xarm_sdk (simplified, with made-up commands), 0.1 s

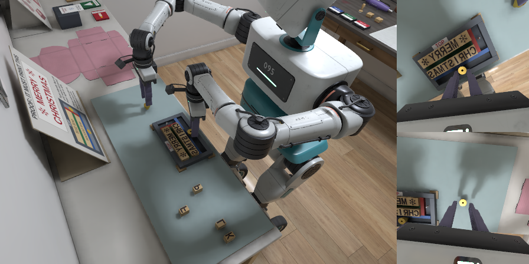R 445 -296 864, 0 0 -100, -2 -100 0, 38. L 342 -85 847, -2 1 -100, -32 -95 0, 25. Base. Camera 693 503 1626, -35 -56 -75, -88 47 7
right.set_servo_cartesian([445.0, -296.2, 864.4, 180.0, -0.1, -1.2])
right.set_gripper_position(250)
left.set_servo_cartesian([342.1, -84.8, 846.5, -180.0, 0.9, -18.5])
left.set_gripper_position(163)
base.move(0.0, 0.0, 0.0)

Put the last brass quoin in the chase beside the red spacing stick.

right.set_servo_cartesian([445.7, -296.1, 861.2, 180.0, -0.1, -1.2])
left.set_servo_cartesian([347.1, -86.4, 846.5, -180.1, 0.1, -18.7])
left.set_gripper_position(98)
